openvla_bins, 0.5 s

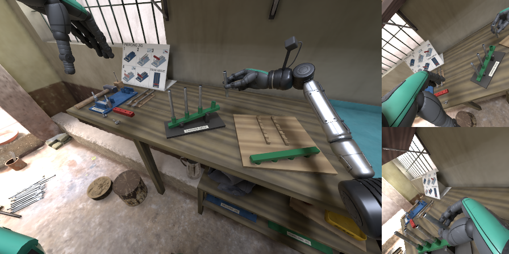R 140 -161 505, -92 33 22, -5 -65 76, 7, tips 15 35 124, 24 57 126, 6 58 125, -10 43 56, -22 42 51. L -227 -154 304, 4 75 66, -20 65 -73, 96, tips 15 12 123, 21 -106 124, 4 -106 125, -13 -107 122, -28 -104 102. Base. Camera 1259, -4 -75 -66

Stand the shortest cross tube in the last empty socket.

99 131 139 128 99 155 0 128 128 128 128 128 128 128 128 128 128 128 128 128 128 128 128 128 128 128 128 128 255 128 128 128 128 128 128 128 128 128 128 128 128 128 128 128 128 128 128
